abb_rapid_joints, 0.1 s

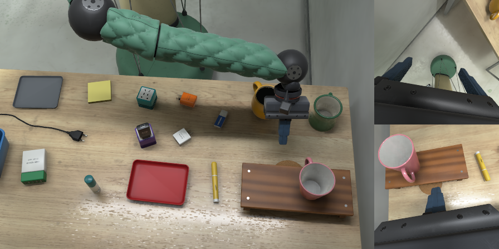R joints 85 18 -101 74 -128 78 -86, 1004 -49 126, 50 -30 -81, -48 -88 2, 0. L joints -30 134 29 130 114 -61 56, 580 276 344, 0 0 -100, 0 -100 0, 110. Torso joints 741. Camera 1362 -470 1207, -43 17 -89, 46 88 -5
T_ROB_R: MoveAbsJ [85.2,18.2,-100.9,74.5,-128.0,77.5,-86.0], vmax, fine, tool0;
T_ROB_R: g_MoveTo 0.0;
T_ROB_L: MoveAbsJ [-30.0,133.6,29.0,130.4,114.5,-60.6,56.4], vmax, fine, tool0;
T_ROB_L: g_MoveTo 110.0;
Set_torso [741.1];

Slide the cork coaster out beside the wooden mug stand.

T_ROB_R: MoveAbsJ [82.3,13.4,-102.4,66.6,-131.9,74.3,-83.2], vmax, fine, tool0;
T_ROB_L: MoveAbsJ [-30.0,133.7,29.1,130.5,114.5,-60.6,56.5], vmax, fine, tool0;
